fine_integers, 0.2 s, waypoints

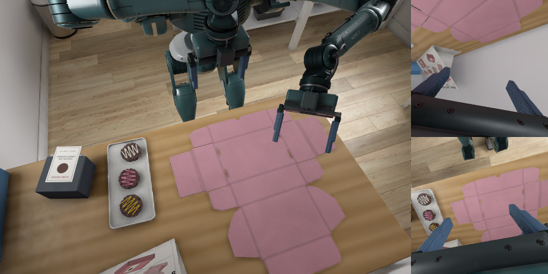R 404 -103 285, 0 0 -100, 0 100 0, 110. L 601 45 215, 74 -47 -49, 64 72 28, 110. Base. Camera 796 -254 724, -48 14 -87, 29 96 -1
40378,-10261,28528,-21,-31413,-1,11000,60085,4517,21462,8984,18834,-1454,11000,0,0,0

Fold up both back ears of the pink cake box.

40378,-10261,28545,-18,-31413,-2,11000,59481,6268,19087,5748,22563,-2400,11000,-3,-16,0
